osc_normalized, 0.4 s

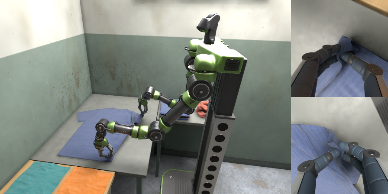R 454 -234 908, 0 0 -100, -85 53 0, 0, tips 0 -6 144, 12 6 145, -12 8 146. L 599 257 849, -42 -1 -91, 84 36 -40, 0, tips 0 10 145, 12 -4 147, -12 -8 147. Base. Camera 235 1102 1760, 13 -88 -46, -99 -15 2

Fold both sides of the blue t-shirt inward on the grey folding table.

[-0.089, 0.011, -0.085, 0.000, 0.000, 0.000, 1.00, 0.000, 0.000, 0.000, 0.000, 0.000, 0.000, 0.000, 0.000, 0.000, 0.000, 0.000, 0.000, 0.000, 0.000, 0.000, 1.00, 0.000, 0.000, 0.000, 0.000, 0.000, 0.000, 0.000, 0.000, 0.000, 0.000, 0.000, 0.000]
